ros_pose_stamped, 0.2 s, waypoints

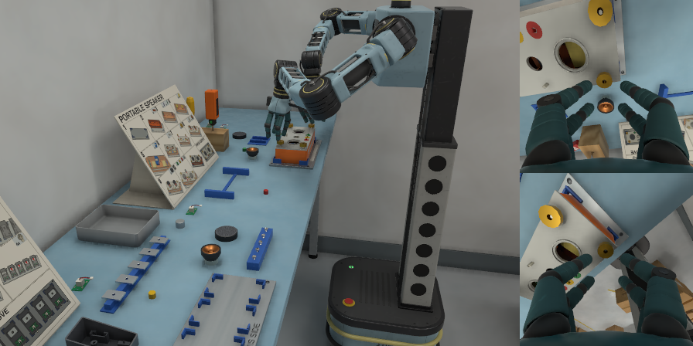R 320 -102 109, -10 9 -99, -72 -69 1, 37, tips 19 -26 131, 19 27 131, -19 26 132, -19 -26 132. L 431 105 108, 13 -3 -99, 19 98 0, 37, tips 19 26 131, 19 -27 131, -19 -26 131, -19 26 131. Base. Camera 149 1610 597, 20 -90 -39, -98 -22 -1
right_pose: {position: {x: 0.3203, y: -0.1021, z: 0.1089}, orientation: {x: -0.917, y: 0.392, z: 0.065, w: 0.024}}
right_gripper: {position: 0.0368}
right_thumb: {thumb_x: 0.0187, thumb_y: -0.0264, thumb_z: 0.1309}
right_index: {index_x: 0.0186, index_y: 0.0266, index_z: 0.1313}
right_middle: {middle_x: -0.0186, middle_y: 0.0259, middle_z: 0.1315}
right_ring: {ring_x: -0.0186, ring_y: -0.0260, ring_z: 0.1315}
left_pose: {position: {x: 0.4307, y: 0.1053, z: 0.1076}, orientation: {x: 0.096, y: 0.993, z: -0.008, w: 0.067}}
left_gripper: {position: 0.0367}
left_thumb: {thumb_x: 0.0186, thumb_y: 0.0260, thumb_z: 0.1311}
left_index: {index_x: 0.0186, index_y: -0.0269, index_z: 0.1314}
left_middle: {middle_x: -0.0186, middle_y: -0.0261, middle_z: 0.1309}
left_ring: {ring_x: -0.0186, ring_y: 0.0257, ring_z: 0.1313}
base: {forward: 0.0000, left: 0.0000, turn_left: 0.000}

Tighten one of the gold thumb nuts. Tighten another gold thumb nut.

right_pose: {position: {x: 0.3199, y: -0.1020, z: 0.1089}, orientation: {x: -0.924, y: 0.376, z: 0.067, w: 0.026}}
right_gripper: {position: 0.0365}
right_thumb: {thumb_x: 0.0187, thumb_y: -0.0267, thumb_z: 0.1309}
right_index: {index_x: 0.0186, index_y: 0.0272, index_z: 0.1312}
right_middle: {middle_x: -0.0186, middle_y: 0.0259, middle_z: 0.1314}
left_gripper: {position: 0.0371}
left_thumb: {thumb_x: 0.0186, thumb_y: 0.0259, thumb_z: 0.1311}
left_index: {index_x: 0.0186, index_y: -0.0265, index_z: 0.1314}
left_middle: {middle_x: -0.0186, middle_y: -0.0253, middle_z: 0.1314}
left_ring: {ring_x: -0.0186, ring_y: 0.0260, ring_z: 0.1313}
base: {forward: 0.0000, left: -0.0011, turn_left: 0.000}
